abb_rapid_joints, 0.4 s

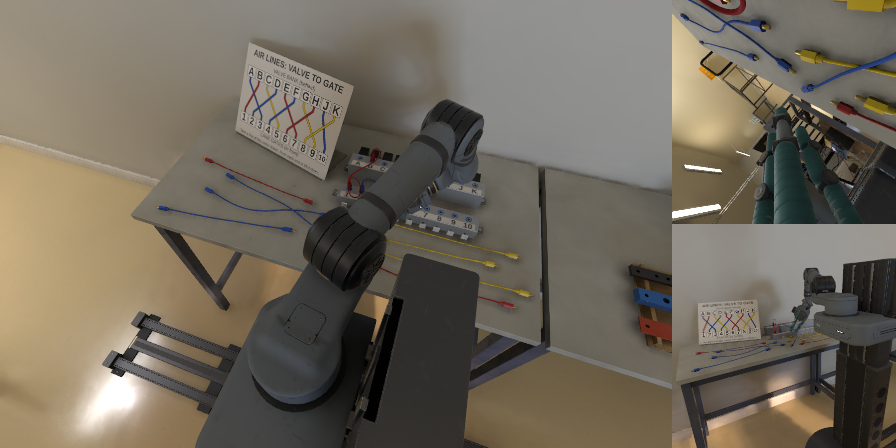R joints 99 15 71 81 -9 109 -111, 79 -382 98, 72 54 -43, -35 -25 -90, 30. Torso joints 837. Base. Camera -39 101 800, 19 -54 -82, -95 -32 0
MoveAbsJ [98.9,14.8,71.2,80.9,-8.6,108.8,-111.0], vmax, fine, tool0;
g_MoveTo 29.9;
Set_torso [836.6];
Set_base [0.0,0.0,0.0];

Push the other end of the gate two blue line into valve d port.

MoveAbsJ [97.9,16.3,86.9,62.1,-16.4,119.0,-117.1], vmax, fine, tool0;
Set_torso [837.7];
